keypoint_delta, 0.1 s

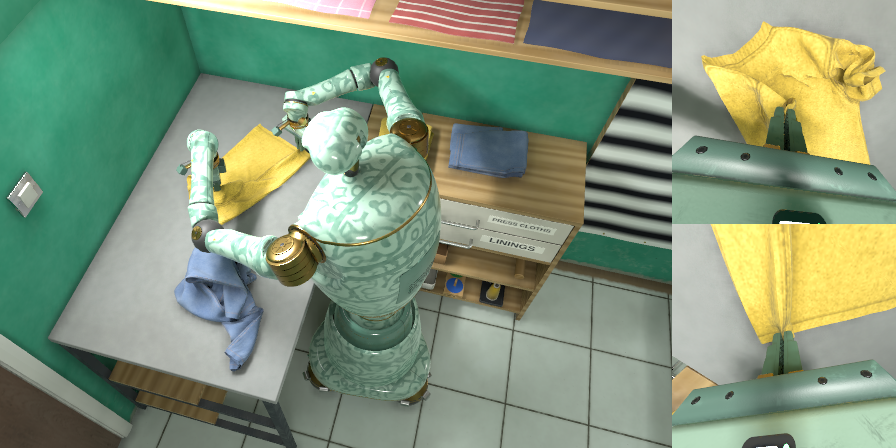R -156 1463 1256, -1 100 0, -76 0 66, 3. L -422 1435 1070, 0 100 0, -22 0 98, 4. Base. Camera 1501, -2 84 54, 100 2 0

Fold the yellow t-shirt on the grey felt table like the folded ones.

R504495497503499496496499502 L508488491502499495502499505 B500500500
